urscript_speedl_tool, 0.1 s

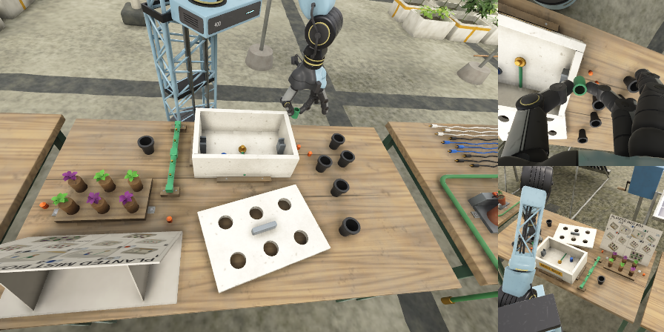R 240 528 650, 4 100 2, 94 -5 33, 18, tips 0 -24 175, 30 100 174, 0 17 177, -30 100 174. Camera 716, 10 81 58, 99 -12 0

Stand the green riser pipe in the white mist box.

speedl(in_tool([-0.007, -0.273, -0.017, 0.00, 0.00, 0.35]), a=5)
rq_move(249)
set_thumb([0.000, 0.000, 0.000])
set_index([0.000, 0.000, 0.000])
set_middle([0.000, 0.000, 0.000])
set_ring([0.000, 0.000, 0.000])
